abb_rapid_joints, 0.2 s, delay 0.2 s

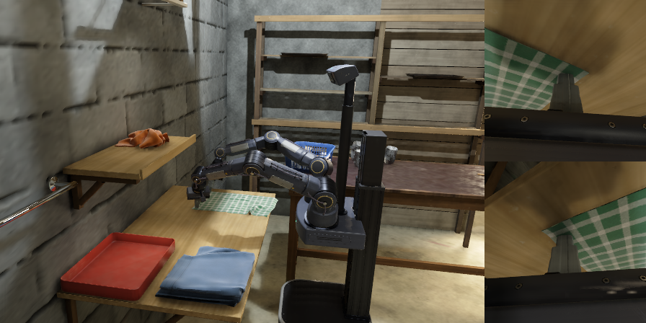R joints 21 64 39 54 -33 59 -57, 680 -173 17, 20 43 -88, -90 43 0, 0. L joints 1 65 17 53 -13 52 -57, 686 55 17, 20 -43 -88, 91 41 0, 0. Torso joints 414. Base. Camera 177 1826 770, 15 -95 -27, -99 -16 2
T_ROB_R: MoveAbsJ [21.3,64.0,38.9,54.4,-32.6,59.2,-57.3], vmax, fine, tool0;
T_ROB_R: g_MoveTo 0.0;
T_ROB_L: MoveAbsJ [1.4,64.8,16.6,52.6,-12.6,52.0,-56.8], vmax, fine, tool0;
T_ROB_L: g_MoveTo 0.0;
Set_torso [414.4];
Set_base [0.0,0.0,0.0];

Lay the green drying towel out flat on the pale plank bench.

T_ROB_R: MoveAbsJ [20.7,65.2,38.8,52.2,-32.7,60.2,-57.9], vmax, fine, tool0;
T_ROB_R: g_MoveTo 0.2;
T_ROB_L: MoveAbsJ [1.1,66.3,16.4,50.1,-12.8,53.3,-57.1], vmax, fine, tool0;
Set_torso [413.6];
Set_base [0.1,0.0,0.0];
